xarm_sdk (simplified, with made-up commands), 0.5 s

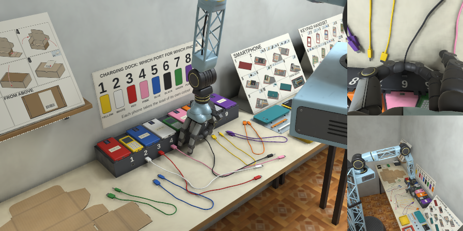R 657 -253 26, 5 -1 -100, 29 96 0, 0, tips 0 -12 158, 30 95 176, 0 7 161, -30 95 176. Base. Camera 17 808 822, 52 -71 -48, -83 -55 -8
arm.set_servo_cartesian([656.6, -252.5, 25.8, 179.9, 3.1, 163.0])
arm.set_gripper_position(0)
arm.move_thumb(0.0, -12.2, 158.1)
arm.move_index(30.3, 94.5, 176.2)
arm.move_middle(0.0, 7.0, 160.7)
arm.move_ring(-30.3, 94.8, 176.4)
base.move(0.0, 0.0, 0.0)

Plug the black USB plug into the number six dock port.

arm.set_servo_cartesian([665.2, -254.4, 26.0, 179.9, 3.2, 163.0])
arm.move_thumb(0.0, -0.8, 151.6)
arm.move_index(30.3, 94.4, 176.3)
arm.move_middle(0.0, -11.0, 148.8)
arm.move_ring(-30.3, 93.8, 176.3)
base.move(-0.1, 0.0, 0.0)
